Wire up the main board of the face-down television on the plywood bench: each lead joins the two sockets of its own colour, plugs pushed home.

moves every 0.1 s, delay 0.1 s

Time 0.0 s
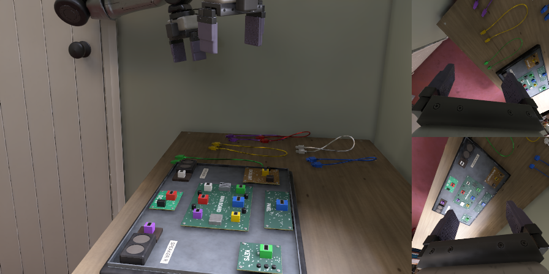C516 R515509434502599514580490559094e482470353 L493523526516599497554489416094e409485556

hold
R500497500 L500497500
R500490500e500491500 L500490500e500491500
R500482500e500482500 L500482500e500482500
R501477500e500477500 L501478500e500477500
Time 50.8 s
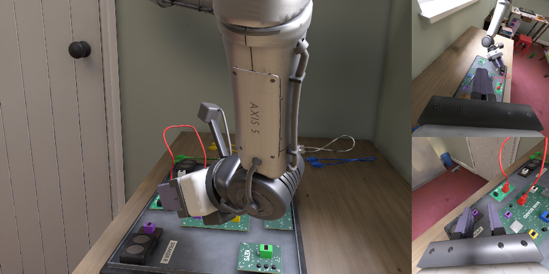C516 R491560388435540565571500570030e514468324 L524503446508533406400500492000e455467537

L487499461500519500500
L487498461499519500500
L487499461499519500500e540518483
L487499462499519500500
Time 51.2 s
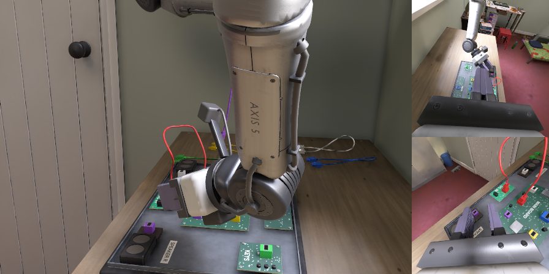C516 R491560388435540565571500570030e514468324 L519503431485532406401500516000e469476532

L487499464500519500500
L483500466500519501500
L478502468500519500500
L472504472500519500500
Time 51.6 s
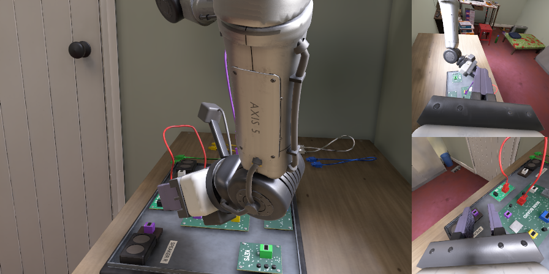C516 R491560388435540565571500570030e514468324 L512503414456531416411500546000e486483523

L468506476500519500500
L466508479500519500500
L466508481500518500500
L469511485500515500500
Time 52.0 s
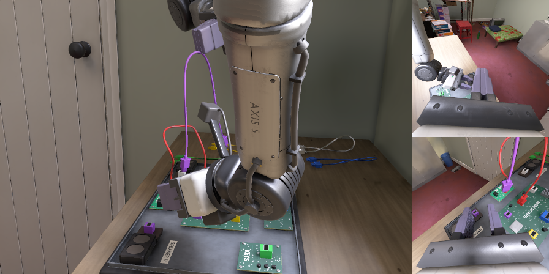C516 R491560388435540565571500571030e514468324 L498506403435531431428500569000e495488511

L474514489500512500500
L482516495500508500500
L488516498500504500500
L492514500
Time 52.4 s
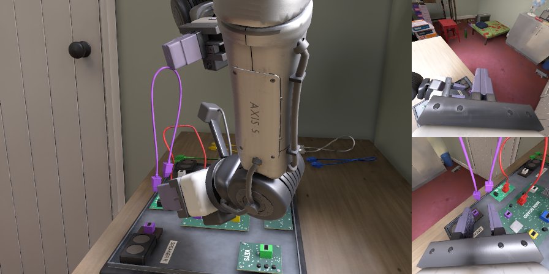C516 R491560388435540565571500571030e514468324 L489512399425531442439501579000e497491504

L496509501
L499505501
hold
hold
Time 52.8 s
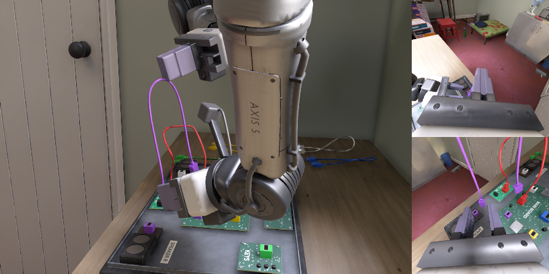C516 R491560388435540565571500570030e514468324 L487515400424531442439500580000e495492503

hold
hold
hold
hold
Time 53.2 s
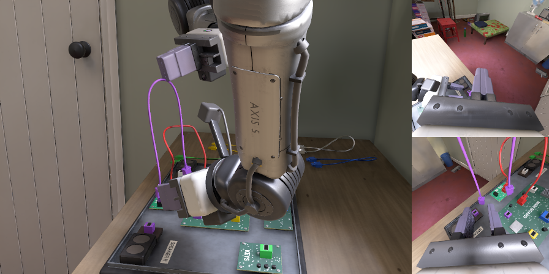C516 R491560388435540565571500570030e514468324 L487515400424531442439500580000e495492503

hold
hold
hold
hold
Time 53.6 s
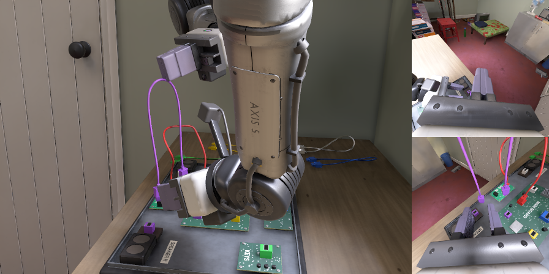C516 R491560388435540565571500570030e514468324 L487515400424531442439500580000e495492503

hold
hold
hold
hold
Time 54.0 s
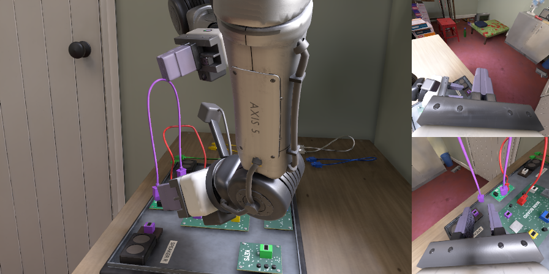C516 R491560388435540565571500570030e514468324 L487515400424531442439500580000e495492503

hold
hold
R498500502500502500500
R496499504500504500500
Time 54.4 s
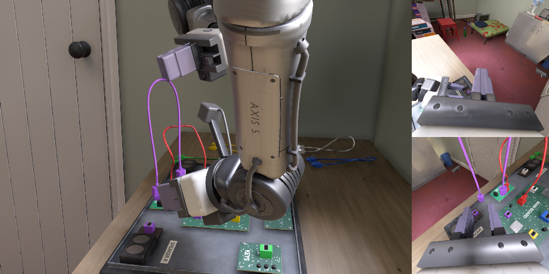C516 R491560388435540565571500570030e514468324 L487515400424531442439500580000e495492503

R493499507500508501500
R490499510500511501500
R487499515499511501500
R487499517499509500500
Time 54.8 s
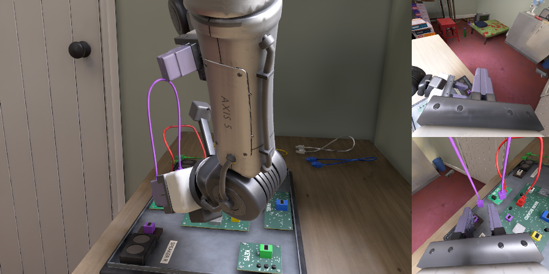C516 R488560392444539573579501561030e509467327 L487515400424531442439500580000e495492503

R489499515500506500500
R491499512500503500500
R495500508
R498500504
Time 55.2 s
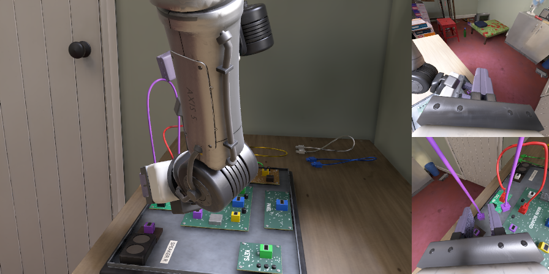C516 R483560398449540577584502555030e503466331 L487515400424531442439500580000e495492503

R499500502
hold
hold
R500500500500500500470
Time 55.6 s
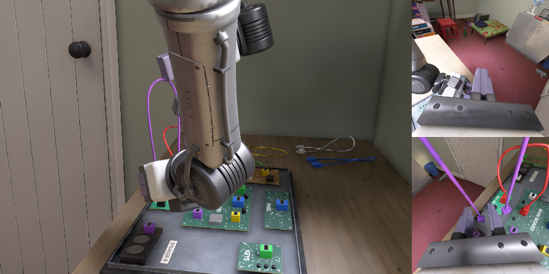C516 R483560399449540577584502555030e503466332 L487515400424531442439500580000e495492503

hold
hold
hold
hold
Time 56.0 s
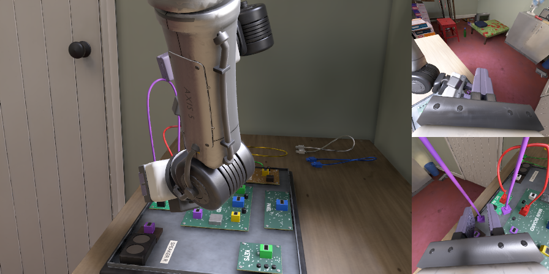C516 R483560399449540577584502555023e503466332 L487515400424531442439500580000e495492503

hold
hold
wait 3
R500500499500498500500 L499501500501500499500
R500501498500495500500 L497502500502500498500
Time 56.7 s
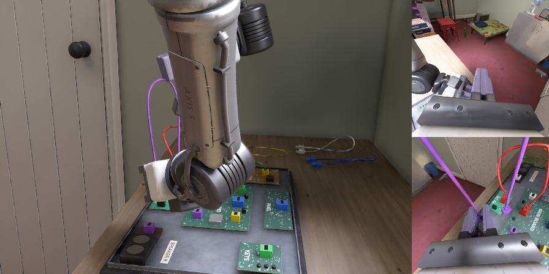C516 R483560399449540577584502555013e503466332 L487515400424531442439500580000e495492503

R501502496500491500500 L495504499503500496500
R500503495501487500500 L494505498504500495500
R500504494501483500500 L492507498505500493500
R500504493500481500500 L490509498506500492500
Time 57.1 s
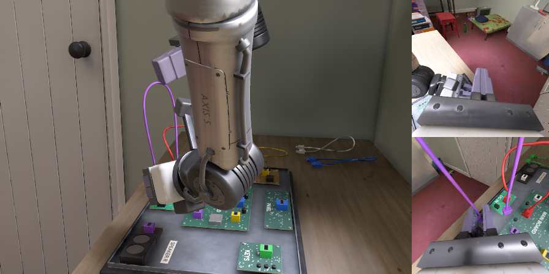C516 R483560397440539570576501564013e507468330 L485517399426537444439500580000e495492503

R501504493500481499500 L489510498506500492500
R501504493500481499500 L490509498506501492500
R501504493500481500500 L490509498507501491500
R501504493500481500500 L490509498507500491500
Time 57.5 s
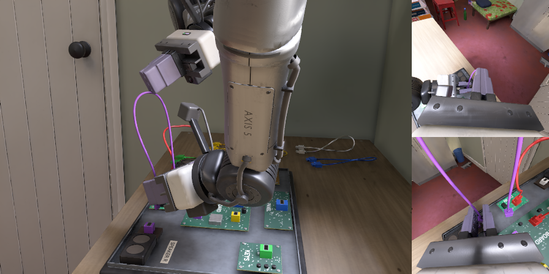C516 R483562394424540551556500583013e517474329 L481521398431550448440500580000e495492502

R501504492500481500500 L490508498506500491500
R501504492500482500500 L490508498506500492500
R499503494500484500500 L492508499506500493500
R497503495500486500500 L492507499505500494500
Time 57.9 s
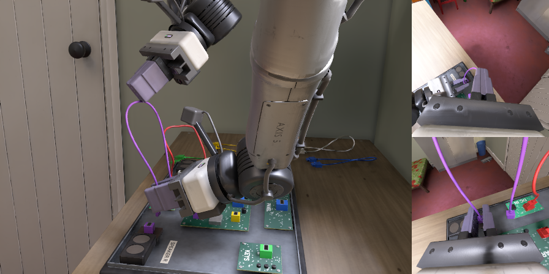C516 R483564391413540528531500595013e526479330 L477524397438564454440500580000e494493500

R494503497500490500500 L494505499503500495500
R492503499500495500500 L497503499502500497500
R492501501 L499501500
R495501501
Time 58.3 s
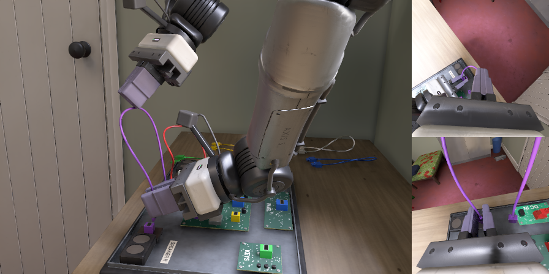C516 R481565390410540515516500599013e528482333 L474527397443570457440500580000e492494498

hold
hold
hold
hold
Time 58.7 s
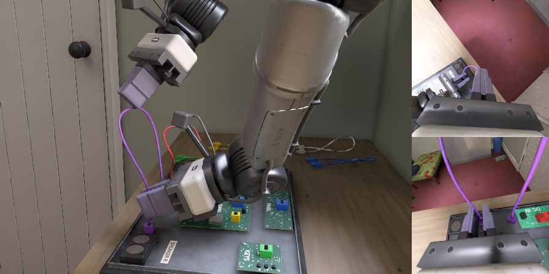C516 R480566390410540515516500599013e527482334 L474527397443570457440500580000e492494498

R500501500501499499500
R499502500
R500503501
R500505501
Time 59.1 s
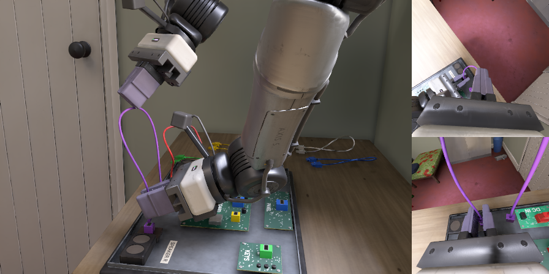C516 R480566390410541514515499599013e528482334 L474527397443570457440500580000e492494498

R500506500
R500507500
R500508500
R500508500
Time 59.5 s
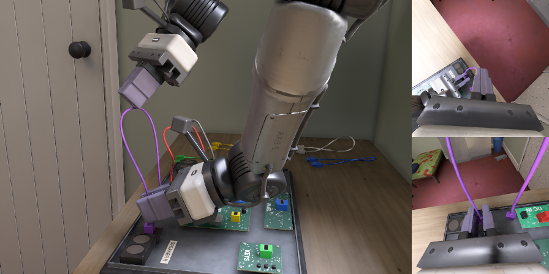C516 R480568390410540514515499599013e528483336 L474527397443570457440500580000e492494498

R500506500
R500505500
hold
hold
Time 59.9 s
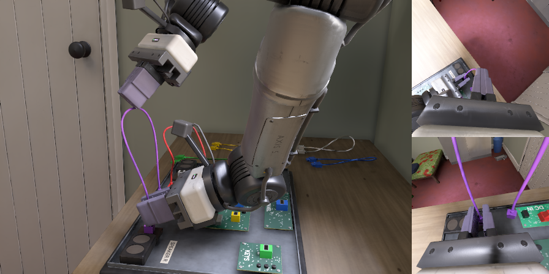C516 R480569390409540514515499599013e528484337 L474527397443570457440500580000e492494498

R500502500
R500500500500500500517
hold
hold
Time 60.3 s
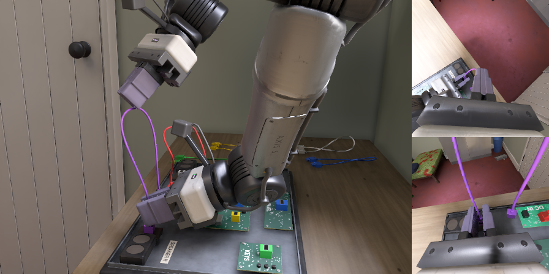C516 R480569390410540514515499599013e528484336 L474527397443570457440500580000e492494498

R500499500
hold
hold
hold
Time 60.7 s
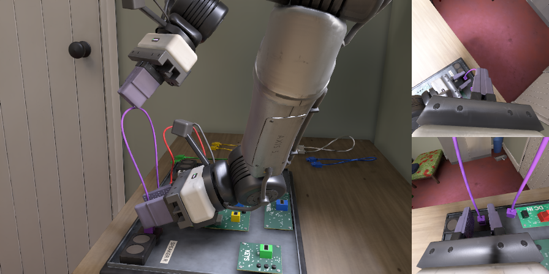C516 R480569390409540514515499599030e528484336 L474527397443570457440500580000e492494498

R502499500
R506497499
R511494498500502500500
R515492497500504500500
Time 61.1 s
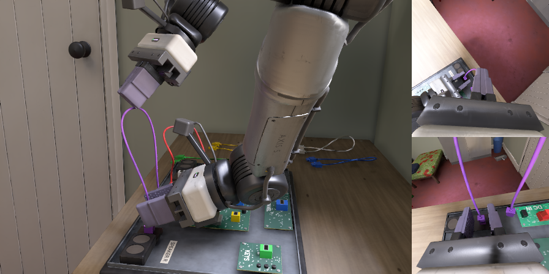C516 R481568390409540514515499599030e528483336 L474527397443570457440500580000e492494498

R516492498500507500500
R514493499500510500500
R509494500500514500500
R505496501500516500500
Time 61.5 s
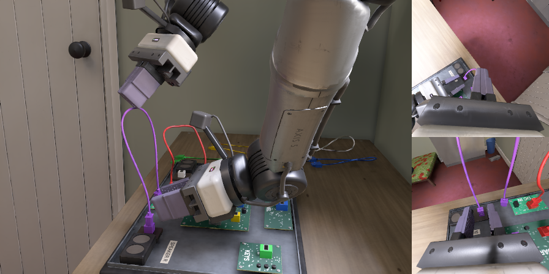C516 R486565389411540521523499597030e529480330 L474527397443570457440500580000e492494498

R504497503500518500500
R505498506500518500500
R505498509500518500500
R506499511500517500500
